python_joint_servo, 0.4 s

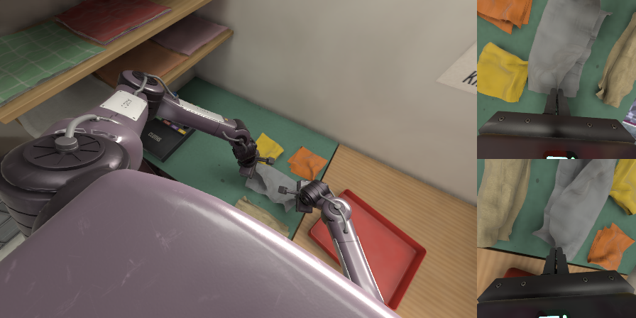R joints 12 10 -40 81 -29 -66 131, 456 -10 85, 23 11 -97, 86 45 25, 2. L joints 61 46 -106 88 -38 -18 -131, 455 202 82, 18 -14 -97, -96 -26 -14, 2. Torso joints 942. Base. Head 35 59. Camera 111 40 836, 41 29 -86, 57 -82 0
right.servo_j([0.206, 0.177, -0.697, 1.412, -0.506, -1.153, 2.295])
right.gripper.move(0.002)
left.servo_j([1.062, 0.802, -1.845, 1.535, -0.662, -0.322, -2.295])
left.gripper.move(0.002)
torso.move(0.942)
base.move(0.000, 0.000, 0.000)
head.move(0.608, 1.037)

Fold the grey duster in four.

right.servo_j([0.214, 0.130, -0.725, 1.328, -0.486, -1.175, 2.287])
right.gripper.move(0.000)
left.servo_j([1.012, 0.764, -1.869, 1.505, -0.617, -0.362, -2.298])
left.gripper.move(0.000)
